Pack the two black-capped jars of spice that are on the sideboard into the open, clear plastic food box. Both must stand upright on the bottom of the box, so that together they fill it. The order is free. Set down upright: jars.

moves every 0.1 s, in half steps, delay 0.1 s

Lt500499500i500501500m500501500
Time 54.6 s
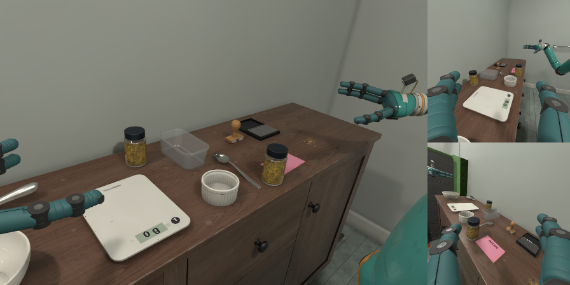C527 R597557427401507508506473596126t500425646i512574647m488574647e656607371 L453551321547506588588507453126t500575645i512426647m488426647e467601237

L501502511497498501500t500491500i500509500m500509500
L501506528492494499500t500488500i500512500m500512500
L504508554485486499500t500489500i500511500m500511500
L504512579479480501500t500492500i500511500m500511500
L504516592475478500500t500493500i500511500m500511500
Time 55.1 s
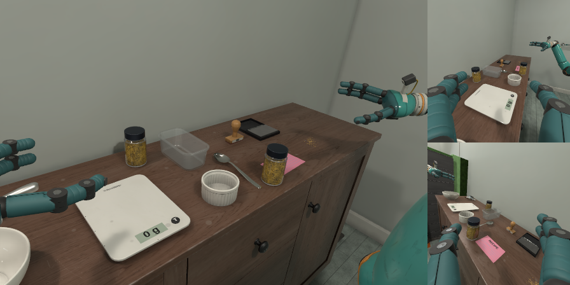C527 R597557427401507508506473596126t500425646i512574647m488574647e656607371 L454553330541514590591503459107t500563646i512439647m488439647e465599238

L506516599473476500500t500494500i500511500m500511500
L505518601472474501500t500494500i500504500m500504500
L505516602472474501500t500494500i500504500m500504500e462452559
L505516602472474501500t500503500i500502500m500502500e467452575
L505518602472474501500t500497500i500507500m500507500e472452587
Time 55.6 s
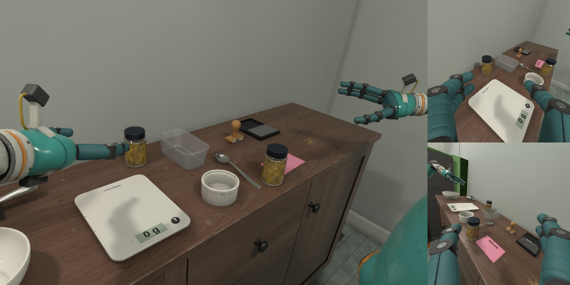C527 R597557427401507508506473596126t500425646i512574647m488574647e656607371 L454558357521537590598495480087t500553646i512450647m488450647e455588248

L505518602472474501500i500501500m500501500e480452599
L505520602472474501500t500495500i500502500m500502500e492454609
L505520602472474501500t500490500i500505500m500505500e505456615
L506522603472474501500t500499500i500498500m500498500
L506522603472474501500
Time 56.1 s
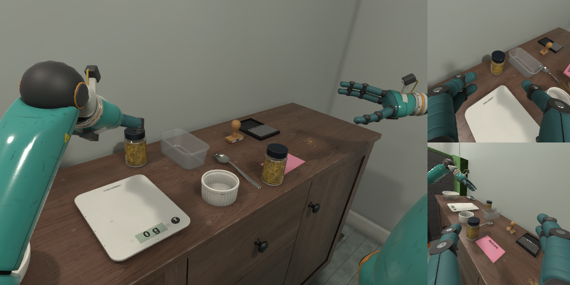C527 R597557427401507508506473596126t500425646i512574647m488574647e656607371 L455564385501560580600493504075t500547646i512455647m488455647e452575276

L506524603472474501500
L505524601474474502500
L504524596474476502500
L504520579478480503500
L503514556484484503500
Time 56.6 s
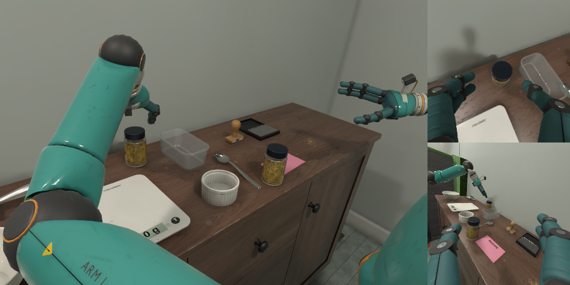C527 R597557427401507508506473596126t500425646i512574647m488574647e656607371 L456571412484578561596498528082t500550646i512451647m488451647e463561307

L503510530491490501500
L502504513
hold
L500500500
Lt500499500
L499508504t500495500i500504500m500504500
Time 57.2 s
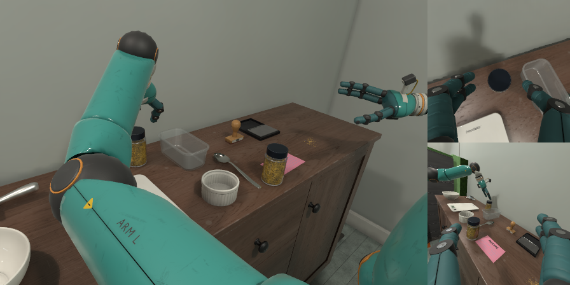C527 R597557427401507508506473596126t500425646i512574647m488574647e656607371 L456573418480581555594500533082t500550646i512451647m488451647e470554317

L498522512
L500538519i500504500m500504500
L498548518i500504500m500504500
L498546514i500505500m500505500
L498534508t500503500
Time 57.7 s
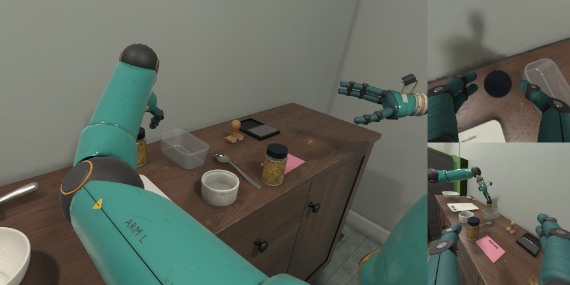C527 R597557427401507508506473596126t500425646i512574647m488574647e656607371 L456580421480581555594500533073t500546646i512455647m488455647e472556318

L499520502i500505500m500505500
Li500505500m500505500
Li500505500m500505500
Li500505500m500505500
Li500505500m500505500
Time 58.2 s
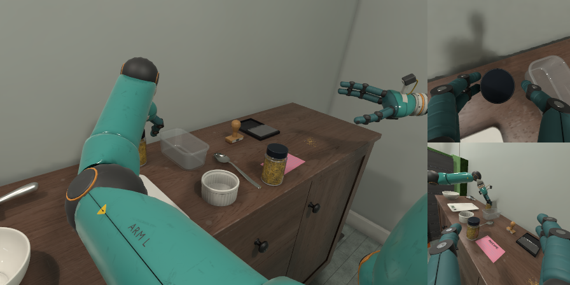C527 R597557427401507508506473596126t500425646i512574647m488574647e656607371 L456585422480581555594500533069t500548646i512462647m488462647e473558318

Li500505500m500505500
Li500505500m500505500
Li500506500m500500499
Li500506500m500499500
Li500506500
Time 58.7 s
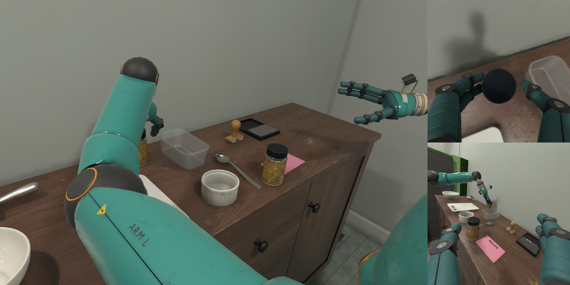C527 R597557427401507508506473596126t500425646i512574647m488574647e656607371 L455585422480581555594500533063t500548646i512469647m488468647e473558318

Lt500497499i500502499m500503499
Lt500491499i500504498m500508498
Lt500486499i500508498m500512498
Lt500486498i500509497m500511498
Lt500485498i500511498m500512498
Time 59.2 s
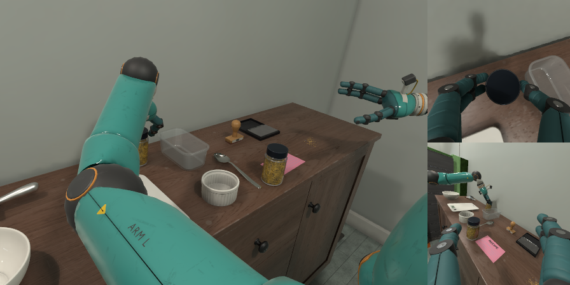C527 R597557427401507508506473596126t500425646i512574647m488574647e656607371 L455585422480581555594500533050t500541645i512476646m488472645e473558318

Lt500485498i500512498m500513498
R498500499t500504500i500496500m500496500 L502498501m500513498
R485504493494506494500t500512500i500488500m500488500 L501488503i500513497m500513498
R471506484488514486500 L499472502i500513496
R461508479486518479500t500510499i500490499m500490499 L498448499500502500500e504476508
